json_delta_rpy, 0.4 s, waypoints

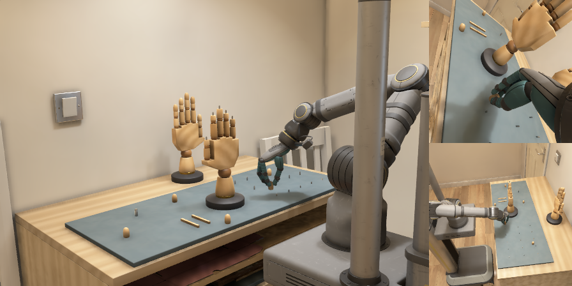R 401 -95 60, 0 0 -100, 70 71 0, 5, tips 13 28 104, 21 44 106, 6 48 106. Base. Camera -518 925 474, 73 -65 -21, -67 -75 -3

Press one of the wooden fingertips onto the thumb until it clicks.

{"arm": {"position": {"x": 6.7, "y": 24.5, "z": 151.3}, "rotation": {"roll": 0.3, "pitch": 0.2, "yaw": -8.5}, "grip": 0.00, "thumb": {"thumb_x": 1.0, "thumb_y": 10.8, "thumb_z": -3.4}, "index": {"index_x": -1.8, "index_y": -5.6, "index_z": -2.0}, "middle": {"middle_x": -0.4, "middle_y": -5.8, "middle_z": -2.5}}, "base": {"forward": 0.0, "left": -0.1, "turn_left": 0.0}}
